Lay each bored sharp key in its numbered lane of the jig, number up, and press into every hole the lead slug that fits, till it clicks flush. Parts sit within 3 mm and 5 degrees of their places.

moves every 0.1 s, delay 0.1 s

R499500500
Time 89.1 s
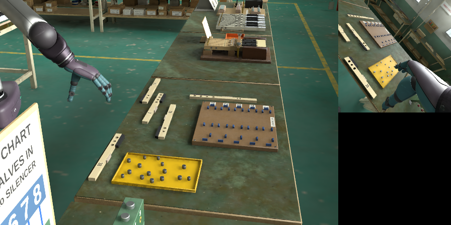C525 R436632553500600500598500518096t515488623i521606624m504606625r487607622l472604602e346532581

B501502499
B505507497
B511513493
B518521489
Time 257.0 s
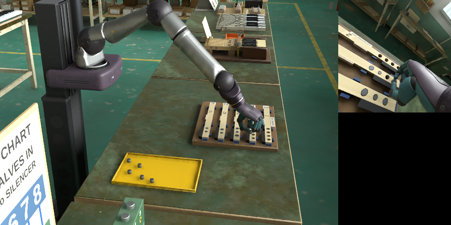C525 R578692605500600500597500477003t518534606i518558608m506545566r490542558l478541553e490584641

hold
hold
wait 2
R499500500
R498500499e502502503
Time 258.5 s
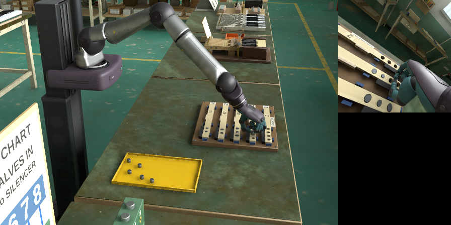C525 R581694608500600500597500477003t518534606i518558608m506545566r490542558l478541553e492586644

R501501502i501495497m500500499
R500503500
R499504500
R499505500
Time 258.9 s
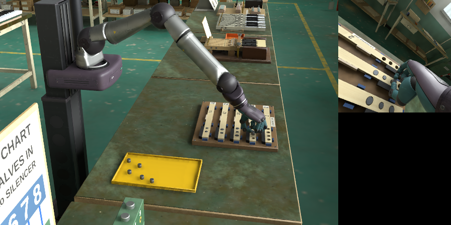C525 R581695609500600500597500477003t518534606i518558608m506544565r490542558l478541553e493587644

R499504500
hold
hold
hold
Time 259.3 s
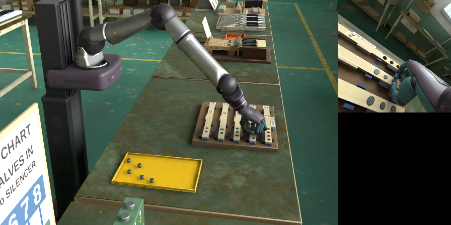C525 R581696609500600500597500477003t518534606i518558608m506544565r490542558l478541553e493588644

Rt500501500i501496498
Ri500499499
Rt500499500i500501500
Rt500497500i499503500
Rt500495501i499505500
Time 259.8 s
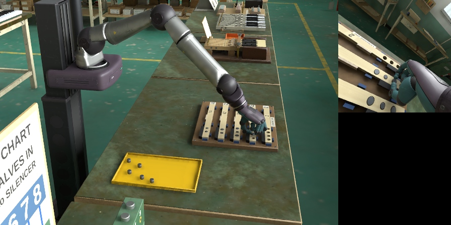C525 R581696609500600500597500477004t518533607i518559608m506544565r490542558l478541553e493588644

Rt500493501i499510500m500499504r500500502l500500502
Rt499495500i499508500m500500506
Rm500499507r500497504l501497503
Ri500501500m500500505r500498504l501498503
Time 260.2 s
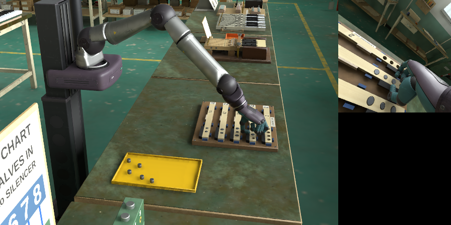C525 R581696609500600500597500477014t518526607i517567608m506544568r490542560l478541554e493588644

Rm500500503l501499503
Rm500500502r500500502
Rr500500502l500500502
R498497500
R496489499
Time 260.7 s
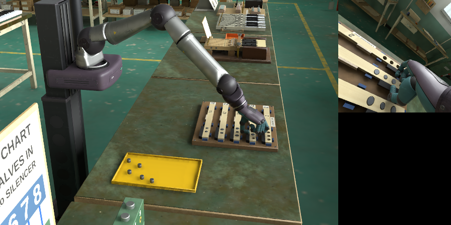C525 R581696609500600500597500477016t517525607i517569608m506543574r490540564l479539558e493588644

R491481497r500501501l500500501
R475480490500499500500
R458484482
R443491475
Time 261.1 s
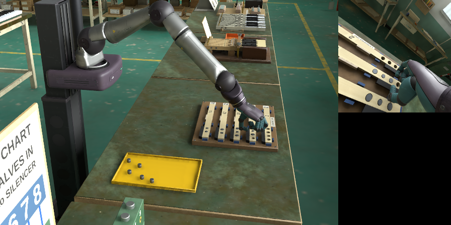C525 R579692608500600500597500477016t517525607i517569608m506543574r490540566l478539559e491584643

R437495472501499500500
R434498471501498500500
R433499471
R433499471500498500500
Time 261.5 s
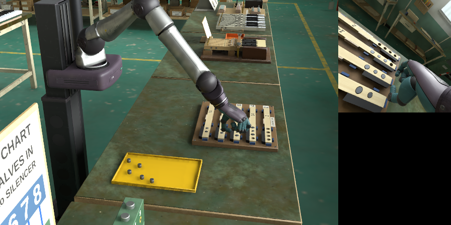C525 R559690598500600500598500479016t517525607i517569608m506543574r490540566l478539560e476574628

R433500472
R434499472
R433500472500499500500
R433500472
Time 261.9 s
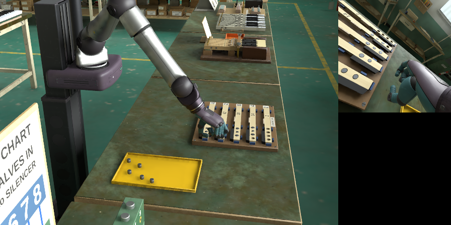C525 R534690587500600500598500480016t517525607i517569608m506543574r490540566l478539560e451571610

R433500472501498500500e445498481
R433499472e447498486
R434499472500498500500e449498490
R433499471e449499492
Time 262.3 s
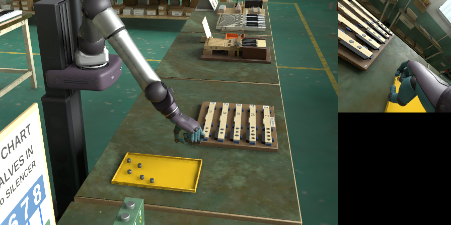C525 R515690578500600500598500482016t517525607i517569608m506543574r490540566l478539560e436570605

R433500471500499501500e451500494
R433499472e454501497
R435501473500498500500e457503498
R441509475500498500500e462510496
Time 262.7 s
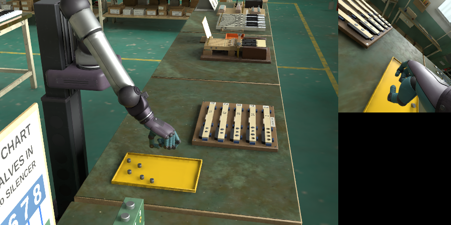C525 R490690567500600500599500483016t517525607i517569608m506543574r490540566l478539560e415570602

R451519479
R468526487
R484525494
R495517500
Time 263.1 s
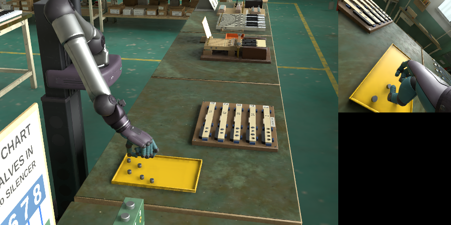C525 R475695560500600500599500485016t517525607i517569608m506543574r490540566l478539560e407575600

R500508501
hold
hold
hold
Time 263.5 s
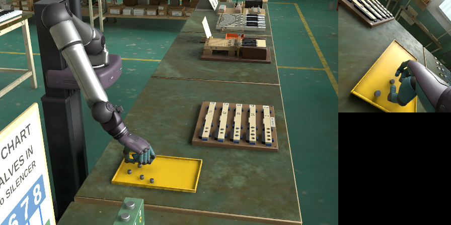C525 R474699560500600500599500485016t517525607i517569608m506543574r490540566l478539560e406578598

hold
hold
hold
R500499502
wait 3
R500504501t501505500i501495500
R500508501
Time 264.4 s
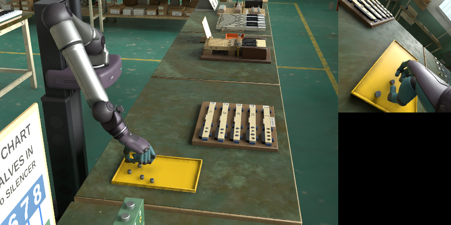C525 R474699560500600500599500485016t517525607i517569608m506543574r490540566l478539560e406578598

R500508501i500495500
Ri500495500
Ri500495500
Rt500502500i501495500
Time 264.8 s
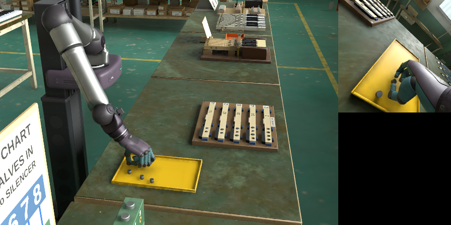C525 R474701560500600500599500485007t518530607i518562608m506543574r490540566l478539560e406580597

Rt500503500i501495500
Rt500504500i501495500
Rt500500499i500499499
Rt500502498i500497498m500500499r500500499l501501499
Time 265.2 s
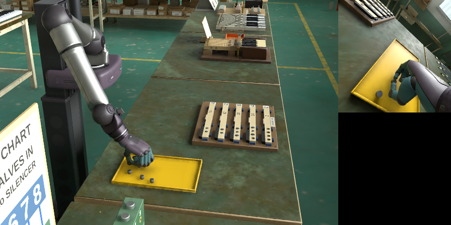C525 R474701560500600500599500485003t518532607i519557609m506543574r490540566l478539560e406580597

Rt500504497i500495497m500500497r500500497l501501497
Rt501506497i501495497
Rm500500497r500500497l501500497
R500498501t500506497i501493496m500500497r500500497l501500498
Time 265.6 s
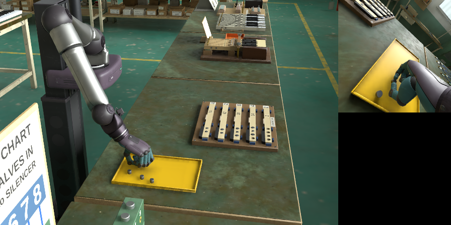C525 R474701560500600500599500485002t518533606i518557608m507543572r490540564l479540557e406580597

R500490501m500500497l500500498
R502480502m500500497r500500497l500500498
R511470505
R525466510m500500497r500501497l500501498
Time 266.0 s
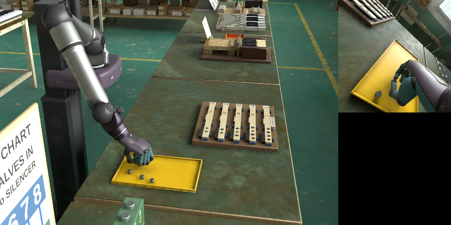C525 R474699560500600500599500485002t518533606i518557608m507544568r490540561l479540555e406578598

R542473516
R555484520m500500497r500501498l500501498
R562494523
R564499524m500501498r500501498l500501499
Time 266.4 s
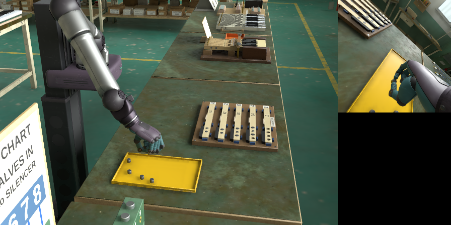C525 R486690564500600500599500485002t518533606i518557608m507544565r490541558l478541552e415571602

R565499524
R565499524
R565499524
R564499524
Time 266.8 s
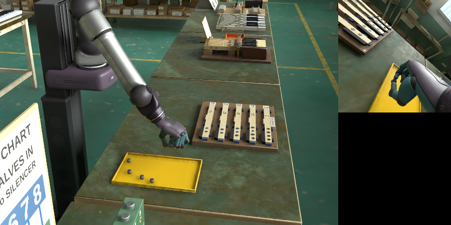C525 R508690572500600500599500485003t518533606i518557608m507545563r490542556l478542551e431571603

R564499525
R564499524
R565499524e559506526
R565498524
